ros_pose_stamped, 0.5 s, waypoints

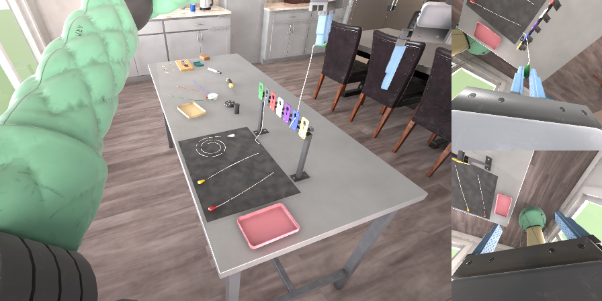R 640 -34 487, 0 0 -100, 0 -100 0, 110. L 872 205 486, -3 -7 -100, 98 -18 -2, 12. Camera 138 48 656, 66 43 -62, 54 -84 0
right_pose: {position: {x: 0.6397, y: -0.0342, z: 0.4874}, orientation: {x: 1.000, y: 0.000, z: -0.001, w: 0.001}}
right_gripper: {position: 0.1100}
left_pose: {position: {x: 0.8724, y: 0.2047, z: 0.4864}, orientation: {x: 0.767, y: 0.641, z: -0.036, w: 0.018}}
left_gripper: {position: 0.0124}

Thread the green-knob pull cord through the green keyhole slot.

right_pose: {position: {x: 0.6403, y: -0.0340, z: 0.4876}, orientation: {x: 1.000, y: 0.000, z: -0.002, w: 0.001}}
left_pose: {position: {x: 0.8864, y: 0.2008, z: 0.5455}, orientation: {x: 0.836, y: 0.543, z: -0.064, w: 0.041}}
left_gripper: {position: 0.0089}
